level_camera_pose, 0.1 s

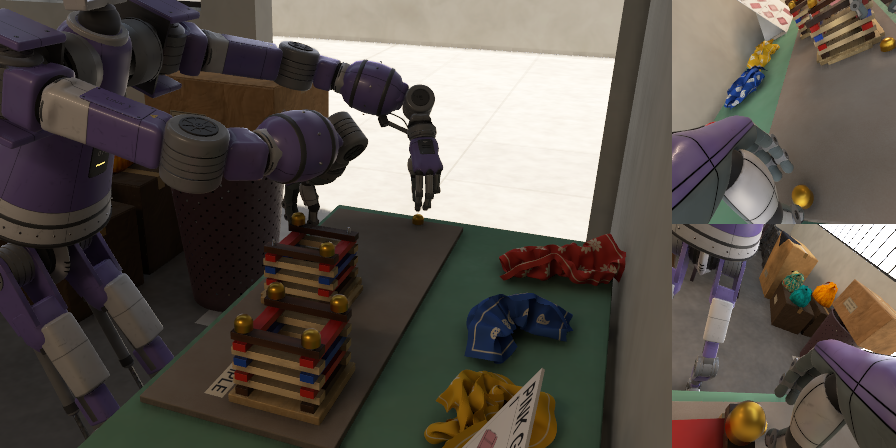R -62 536 1251, 0 100 0, -60 0 80, 35, tips 15 22 124, 24 72 126, 7 72 125, -10 40 66. L 188 568 1460, 0 100 0, -15 0 99, 35, tips 15 -22 124, 24 -72 126, 6 -72 125, -10 -41 66. Base. Camera 634, 0 39 92, 100 -1 0
R485634563500600500440500580035t500500500i500500500m500500500r500500500 L547642615500600500485500599035t500500500i500500500m500500500r500500500 B500500500

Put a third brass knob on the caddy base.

R484643564500600499438500578035t500499500i501500500r500500499 L547644615500600501486499599035t501500500r500500499
